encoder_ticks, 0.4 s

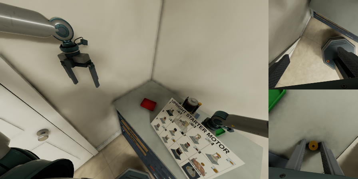R joints 80 60 -119 103 -106 55 -20, 505 -414 875, 0 0 -100, -93 36 0, 38. L joints -23 127 27 120 120 -73 42, 469 371 1290, 0 0 -100, 0 -100 0, 128. Torso joints 879. Base. Camera 136 18 1610, 72 16 -68, 21 -98 0
2957,2734,693,3218,847,2668,1823,38,1785,3498,2360,3418,3412,1220,2530,128,879,0,0,2048

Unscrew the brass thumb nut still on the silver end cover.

2978,2748,698,3239,855,2690,1821,38,1785,3498,2360,3418,3412,1220,2530,128,879,0,0,2048
